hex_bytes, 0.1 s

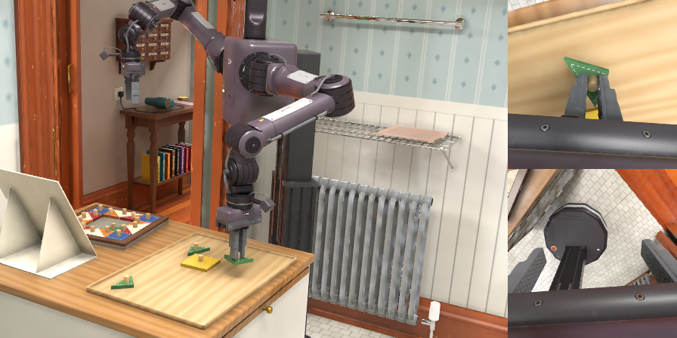R -391 344 2188, 4 100 -2, -36 4 93, 110. L -10 606 1510, 0 100 0, -72 -1 -70, 11. Base. Camera 682, 1 25 97, 100 -5 0

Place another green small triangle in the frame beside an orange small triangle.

80080080080080080000070D83380080980A866FF6800800800
